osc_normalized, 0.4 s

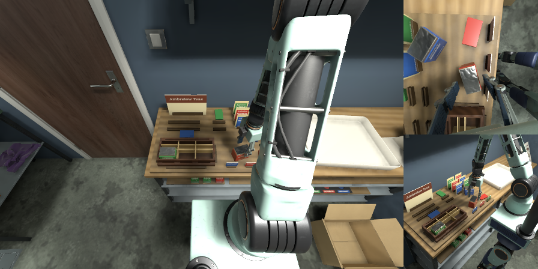R 382 -73 914, 0 0 -100, -96 -29 0, 69. Base. Head 0 55. Camera -9 135 1581, 57 0 -82, 0 -100 0

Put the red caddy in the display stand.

[0.001, -0.001, -0.176, -0.013, 0.002, 0.002, 0.13, 0.000, 0.000, 0.000, 0.000, 0.000]
